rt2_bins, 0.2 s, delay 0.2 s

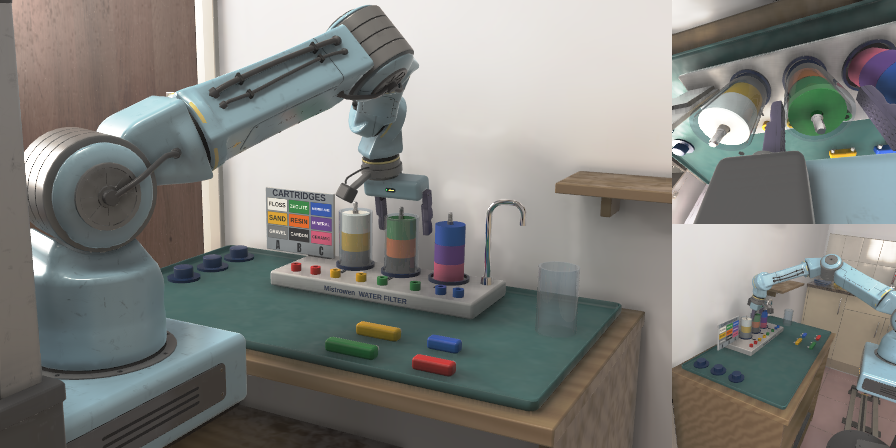R 744 10 121, 19 0 -98, 0 -100 0, 72. Base. Camera -558 -664 445, 84 50 -22, 51 -86 0

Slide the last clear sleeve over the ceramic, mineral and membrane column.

0 124 130 142 128 128 128 1 128 128 128
